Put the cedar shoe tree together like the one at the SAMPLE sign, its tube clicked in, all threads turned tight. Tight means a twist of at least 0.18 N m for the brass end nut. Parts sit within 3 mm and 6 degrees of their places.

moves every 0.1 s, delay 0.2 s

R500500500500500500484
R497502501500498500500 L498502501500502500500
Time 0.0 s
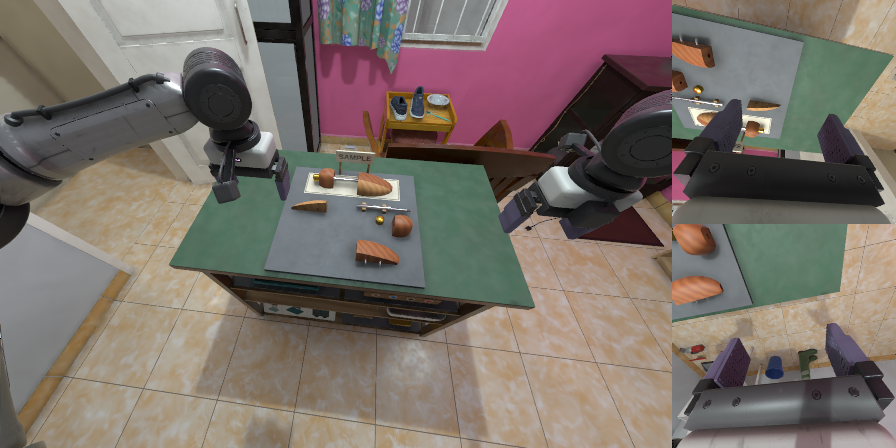C555 R586583306500600500599500487094e633549241 L461581327500600500401500513094e389547291

R493506502499495499500 L495504503501505499500
R486512504498489498500 L489508507501511498500
R478518507497482498500 L483513512502517498500
R470524510496476497500 L478518516503523497500
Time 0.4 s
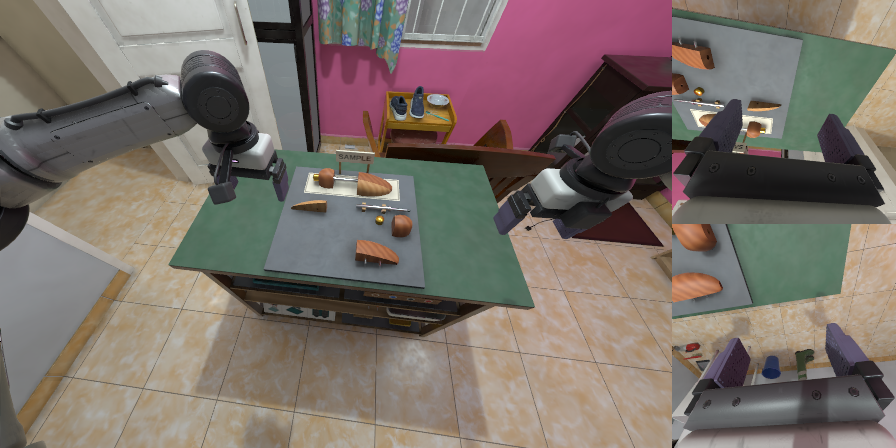C555 R583586307502600499600498496088e631550244 L459583329502600501402501521094e387549290

R466529511495472496500 L474521518503527496500
R463531511495470496500e475506534 L472523518503529496500
R462532512495469496500e472506534 L471524518504529496500
R462532512495469496500e469508534 L472524519504529495500
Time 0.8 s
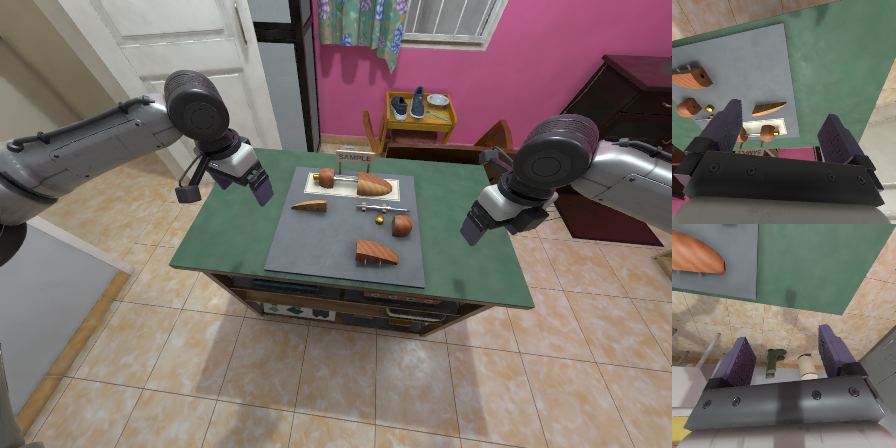C555 R569598312508599493593494536078e623552257 L448592336508600503418505556094e380557287

R463531513495469496500 L472523519504530495500
R463531513495469497500 L472522519504530496500e490513493
R463532513495470497500 L472523518504530496500e492512494
R463531513495470496500 L472524518504530496500e494511495
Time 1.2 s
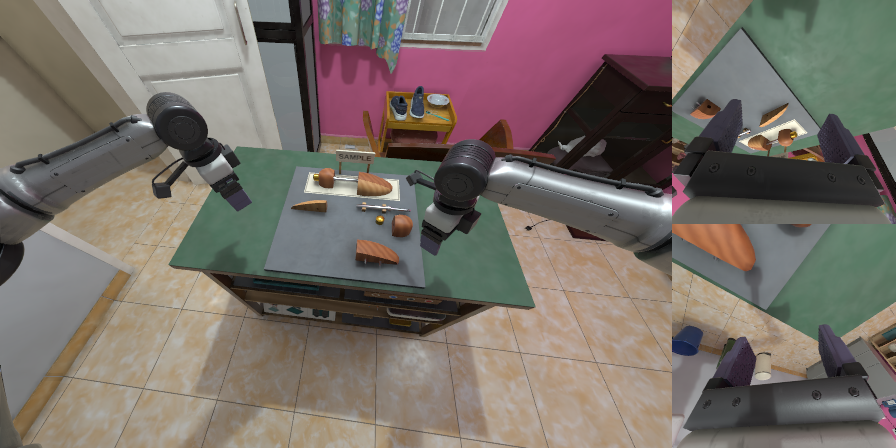C555 R553612318518598491566494575078e609557272 L436602345516599503450506587094e374564283

R463531512496470496500 L472524518504529496500
R467527511496473497500 L474520517503527496500
R473524509497478497500 L477519514503525497500
R482517507498485498500 L483515511503519497500
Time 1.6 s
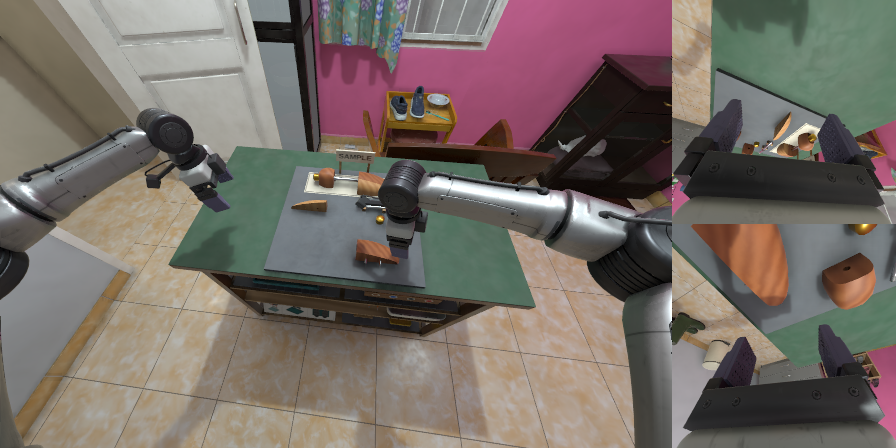C555 R537624323526596494528498596078e592563282 L424611352523597499491503600094e373569282

R490512504499491499500 L488510507502512498500
R496506502500496500500 L494505504501507499500
R499503500500499500500
R500501500
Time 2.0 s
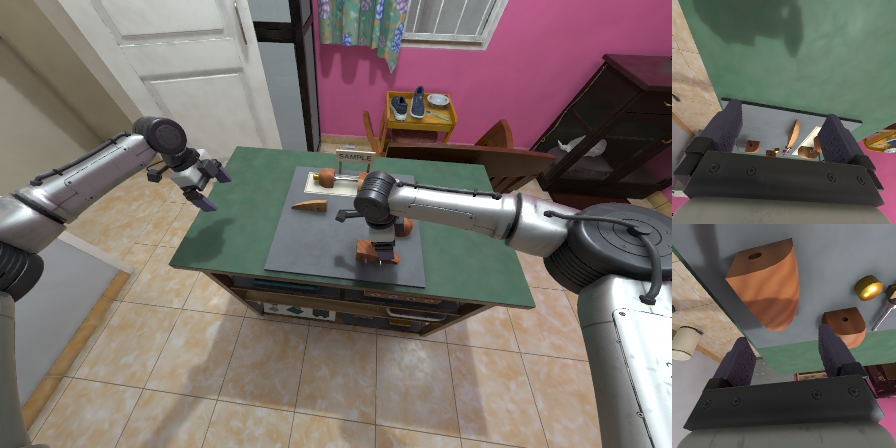C555 R532630325529596496513500599078e586566285 L419616356526597496513500599094e373572283

hold
hold
R499500500
R494502501
R488505501e489501504
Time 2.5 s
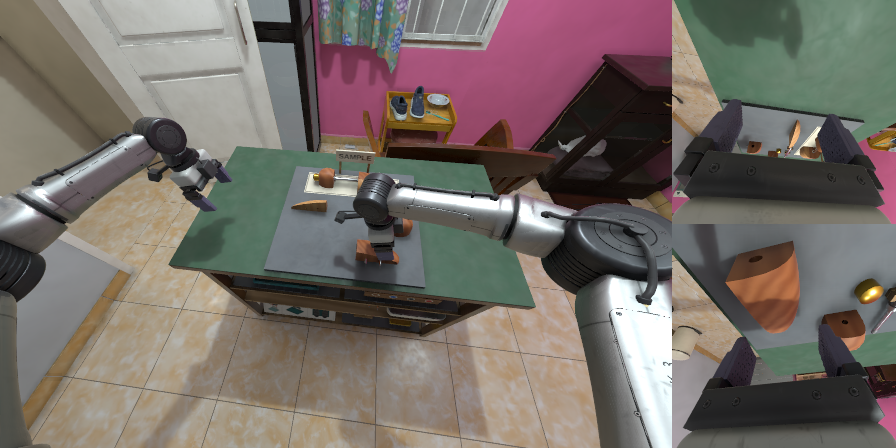C555 R532630325529596496513500599078e586566285 L419616356526597497513500599094e373572283

R484510501e486504505
R485516502e485509505
R492521501e491511503
R501523499
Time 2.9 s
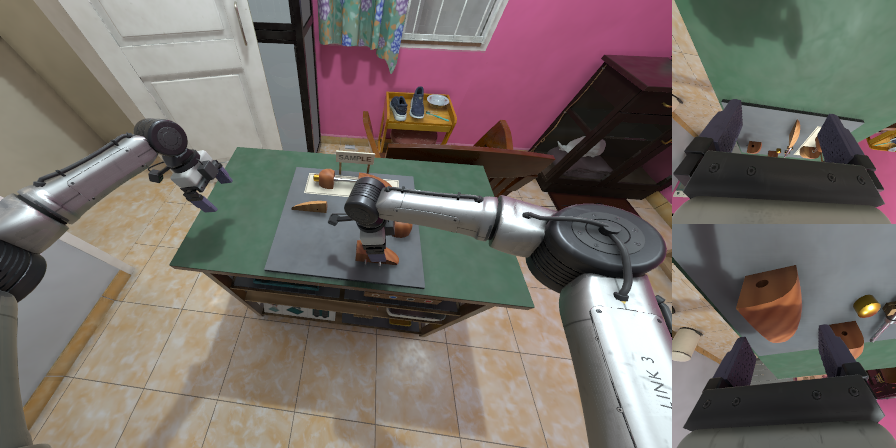C555 R526635326529596496513500599078e580570287 L419617356526597497513500599094e373572283

R505517499
R504511500
R501505500
R500502500
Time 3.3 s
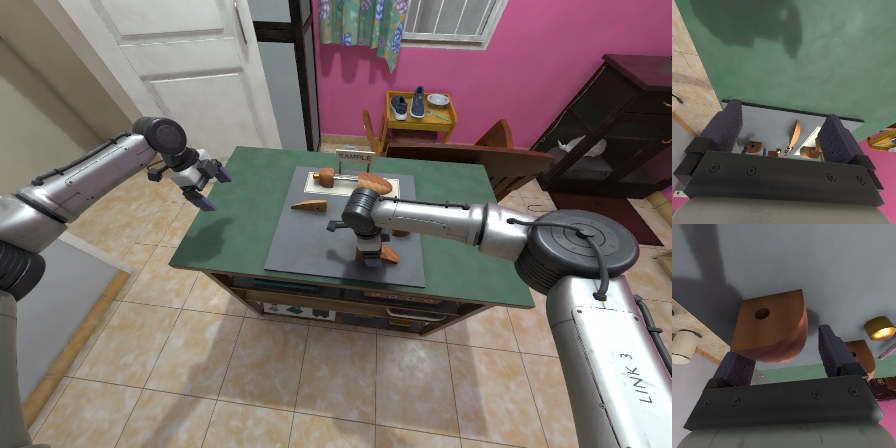C555 R526642326529596496513500599078e580573288 L419616356526597497513500599094e373572283

hold
R501500500500500500474
hold
hold
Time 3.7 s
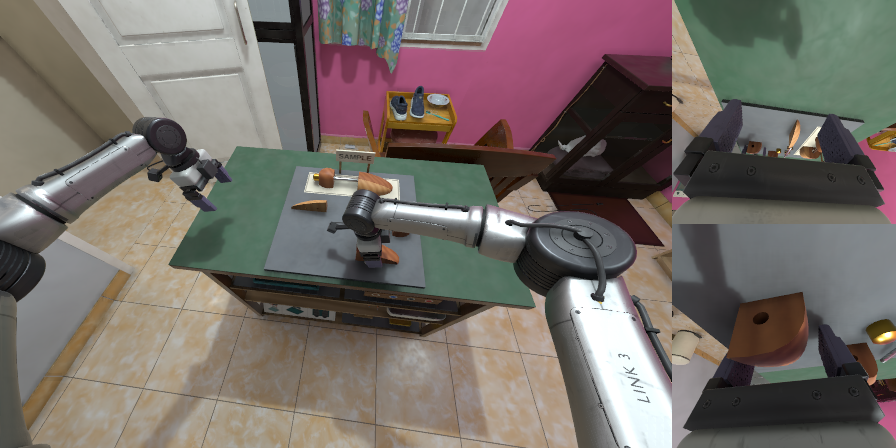C555 R527642326529596496513500599078e580573287 L419616356526597497513500599094e373572283

hold
hold
hold
hold
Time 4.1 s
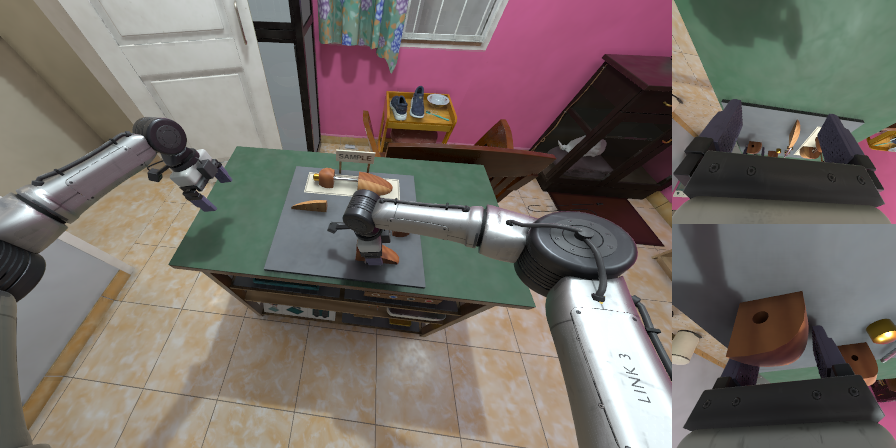C555 R527642326529596496513500599056e580573287 L419616356526597497513500599094e373572283

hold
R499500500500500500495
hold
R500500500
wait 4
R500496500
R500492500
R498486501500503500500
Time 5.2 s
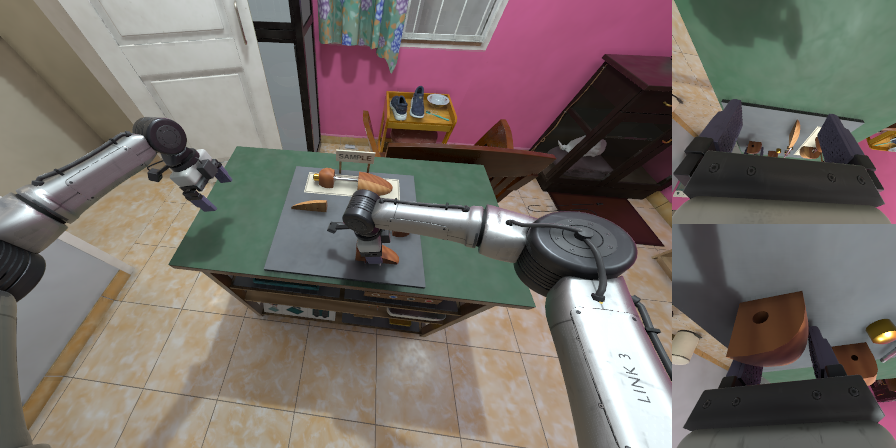C555 R527642326529596496513500599056e580573287 L419616356526597497513500599094e373572283

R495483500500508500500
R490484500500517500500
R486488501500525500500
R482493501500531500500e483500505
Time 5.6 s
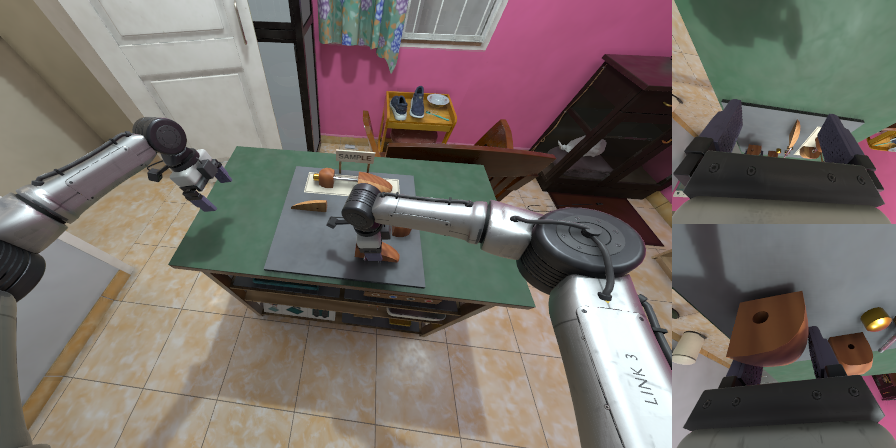C555 R525636326529596494521500598057e579570288 L419616356526597497513500599094e373572283

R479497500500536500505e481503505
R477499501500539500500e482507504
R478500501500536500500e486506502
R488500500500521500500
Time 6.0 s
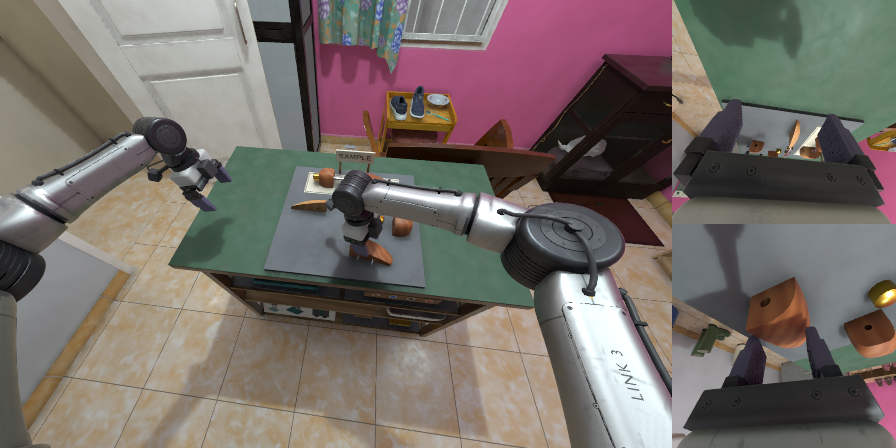C555 R517634326523596481565500576051e571572290 L419616356526597497513500599094e373572283

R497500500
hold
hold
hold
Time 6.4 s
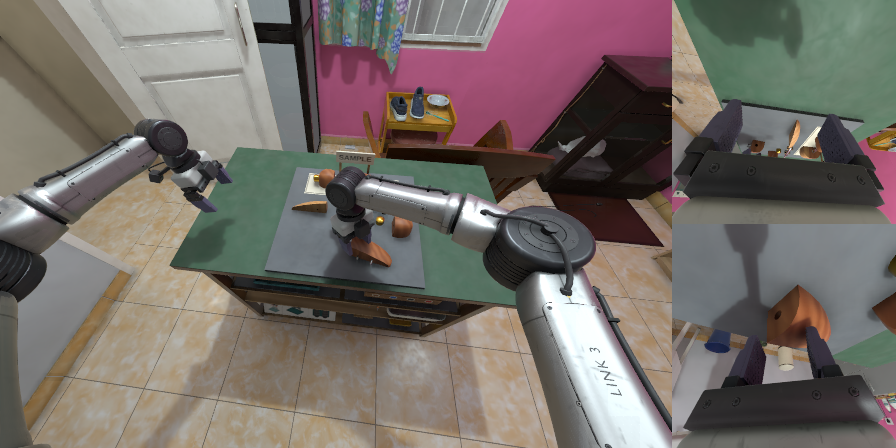C555 R513635326517595476582500557052e569574290 L419617356526597497513500599094e373572283

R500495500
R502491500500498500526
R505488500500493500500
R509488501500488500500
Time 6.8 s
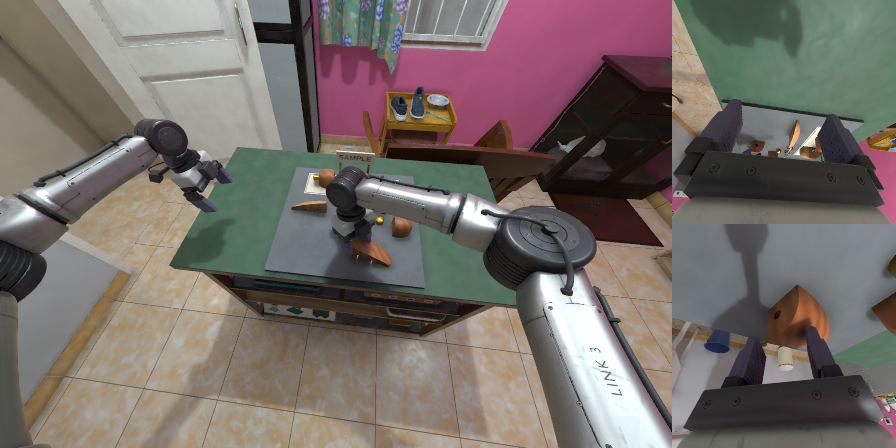C555 R513633326517596476582500557052e570572290 L419617356526597497513500599094e373572283

R514491501500481500500
R519496501500475500500
R521499501500471500500
R521501502500470500500e515492496
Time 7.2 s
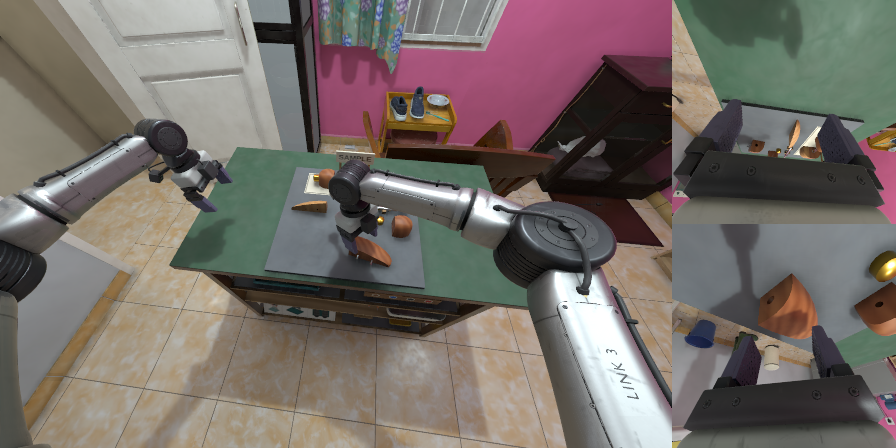C555 R517629326522596481567500574073e574570289 L419617356526597497513500599094e373572283

R518503502500474500500
R515504501499480500500 L500500500
R509503501500487500500
R504503500500493500500
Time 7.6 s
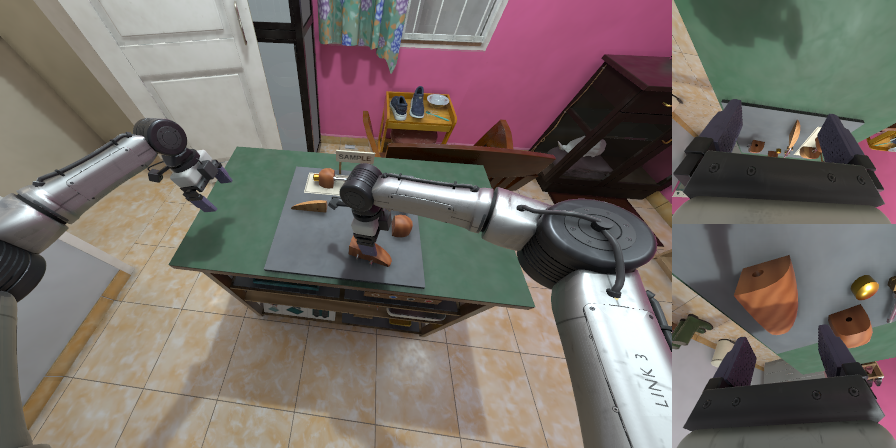C555 R526629327528596491532500595078e580567287 L419617356526597497513500599094e373572283

R502502500
R501502500
hold
hold
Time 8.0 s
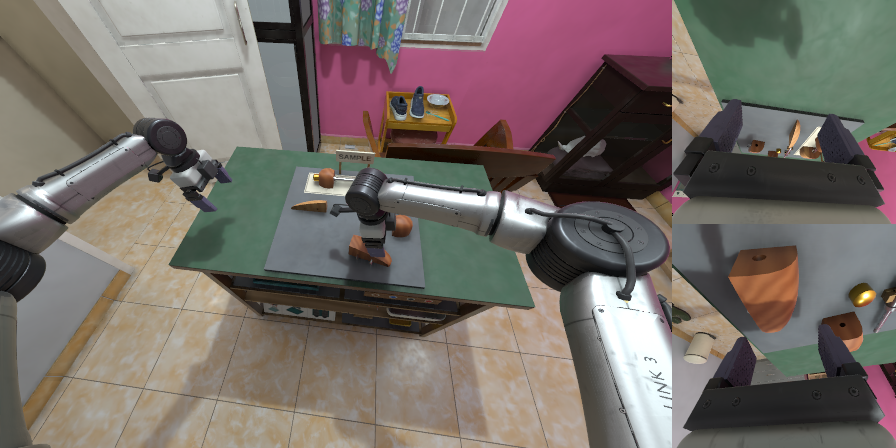C555 R528630327528596493523500597078e581567287 L419617356526597497513500599094e373572283

hold
R494502501500503500500
R488505501500505500500
R484510501500507500500
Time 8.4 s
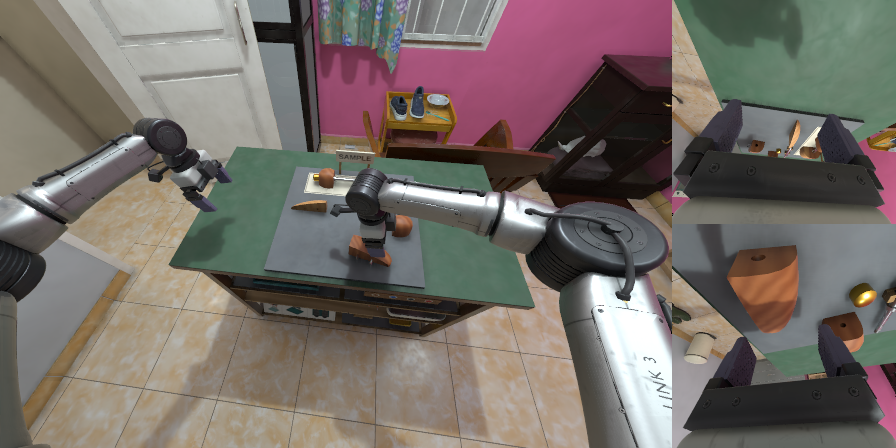C555 R526631328528596492526500597078e580568287 L419617356526597497513500599094e373572283

R484516501500508500500
R492522500500506500500
R501523499
R505518498
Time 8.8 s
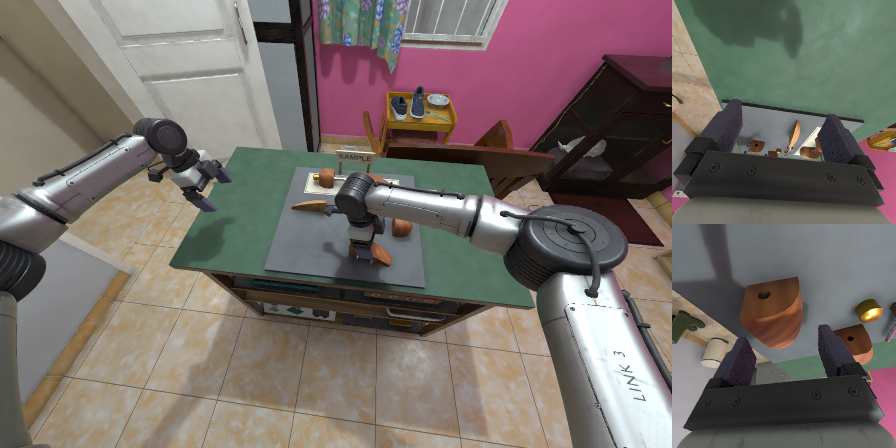C555 R521637328527596489534500594078e575573289 L419617356526597497513500599094e374572283

R504511499
R501506500
R500502500
hold
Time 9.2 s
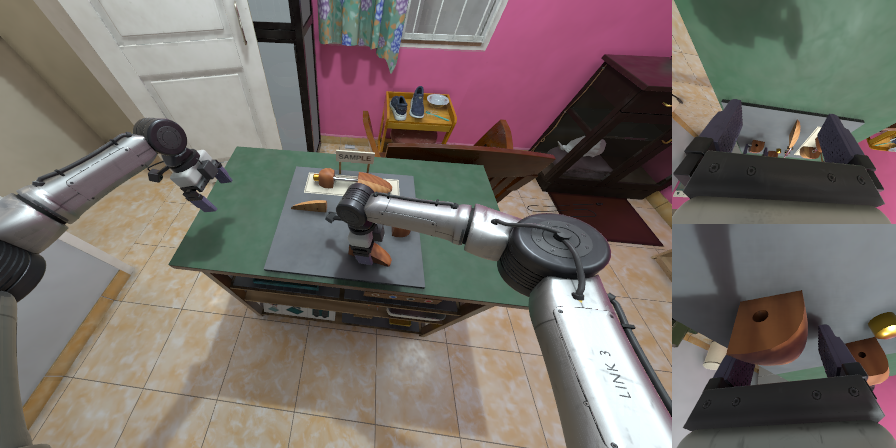C555 R523643327527596489535500594078e575576289 L419617356526597497513500599094e373572283

R501499500500500500474
hold
R500500500
hold
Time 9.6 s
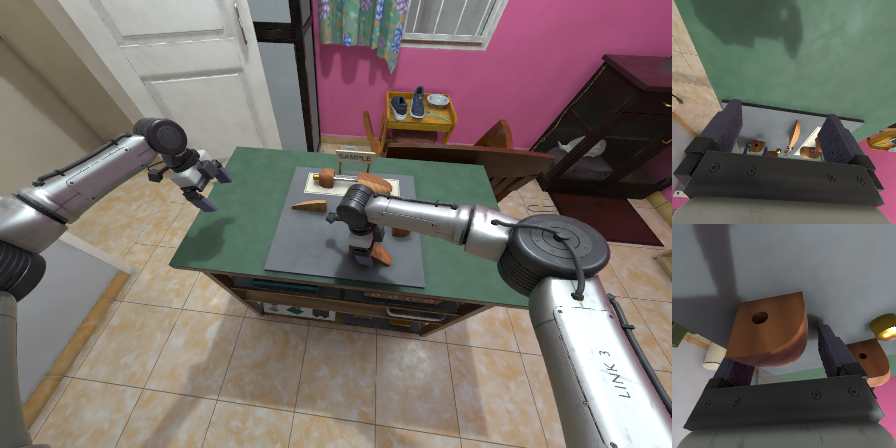C555 R523643327527596489535500594078e576576289 L419617356526597497513500599094e373572283

hold
hold
hold
hold
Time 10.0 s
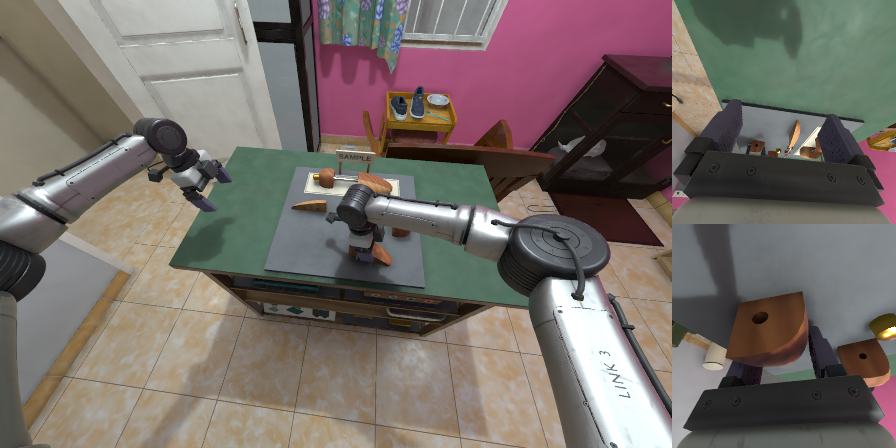C555 R523643327527596490535500594056e576576289 L419617356526597497513500599094e373572283

R500500500500500500495
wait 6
R500496500
R499492500500501500500e500491500
R498486500500504500500
R495483501500508500500
R490484501500517500500
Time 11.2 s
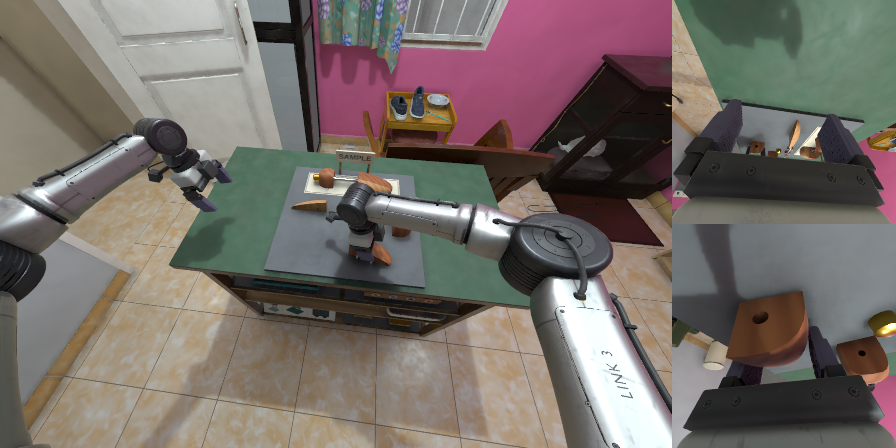C555 R523641327527596489536500593056e575574289 L419617356526597497513500599094e373572283

R485487500500525500500
R481493500500532500500
R477497501500537500500
R476499502500539500500e485505502
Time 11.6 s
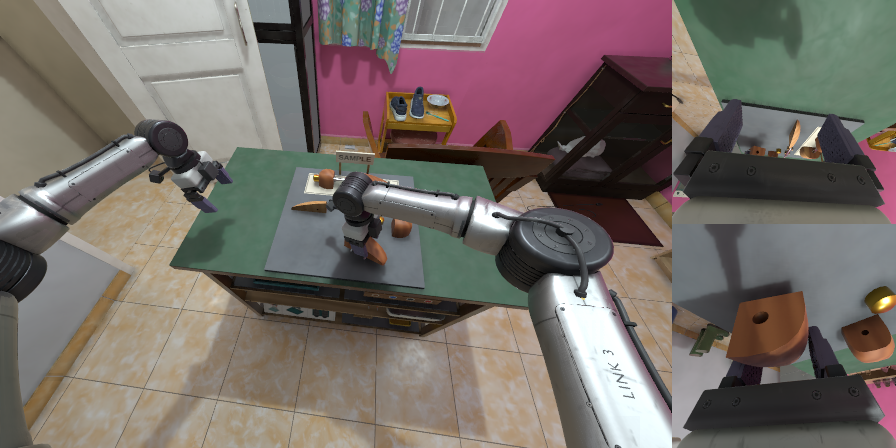C555 R518635327523596482561500579056e571574290 L419618356526597497513500599094e373573283

R476499502500540500500e485503503
R476498502500540500500e490504501
R476498502500540500500e493505500
R476499503500540500500e492504501
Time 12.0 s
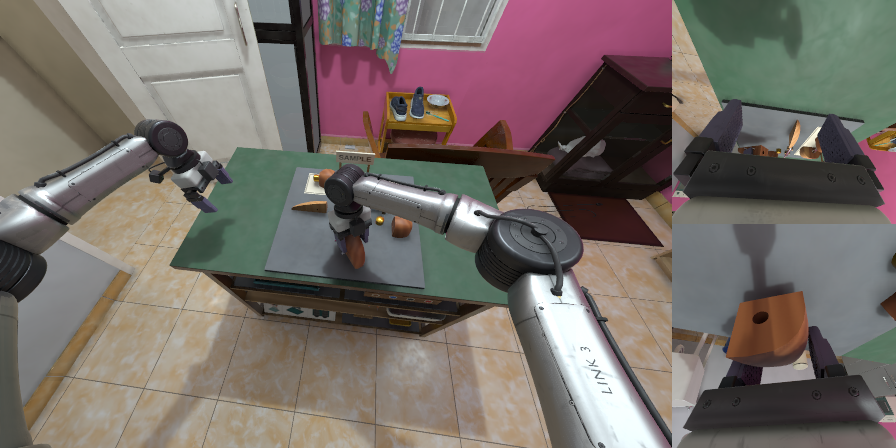C555 R507634328509596472595500531056e565576291 L419617356526597497513500599094e373572283

R476500506500540500500e495503499
R477500509500540501500e495503500
R477500510501540500500e493502501
R477500512501540500500e494501500
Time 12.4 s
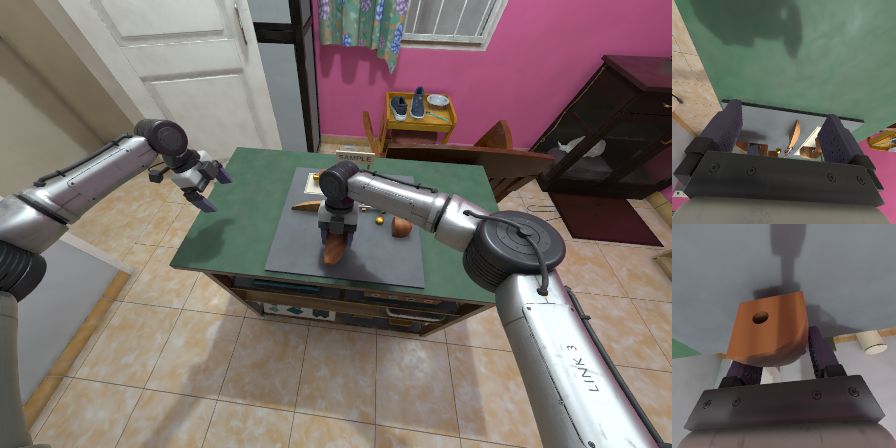C555 R497634330492596472596500472056e562577291 L419617356526597497513500599094e373572283

R477501513500540500500e491501501
R478501514500540500500e490500501
R478501515501540500500e491498500
R479500515501540500500e491497500
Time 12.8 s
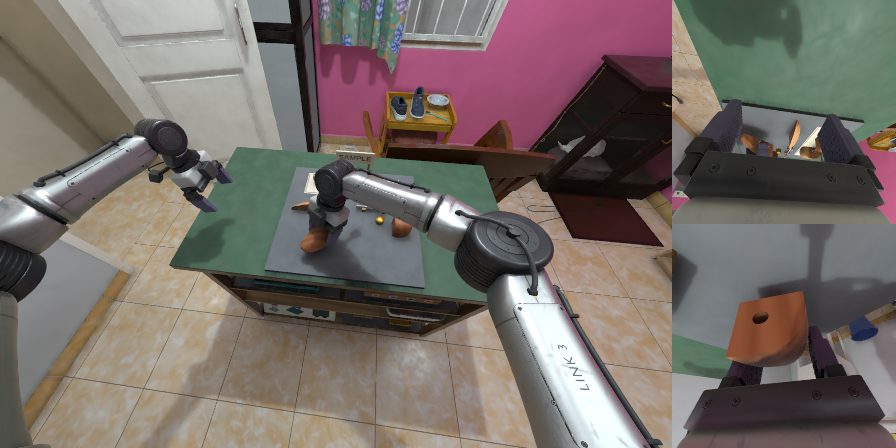C555 R487634336477596481563500422056e558578291 L419617356526597497513500599094e373572283

R480500514500539500500e489495500
R482501512500533500500
R487502509501525500500
R492502506501516500500
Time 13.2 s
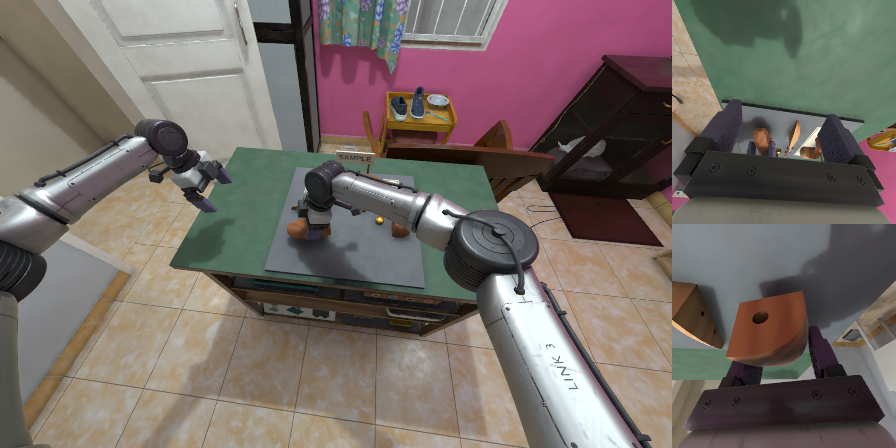C555 R478635342471596497509500400056e552576292 L419617356526597497513500599094e373572283

R496501503500509500500
R499501501500504500500
R500501500
hold
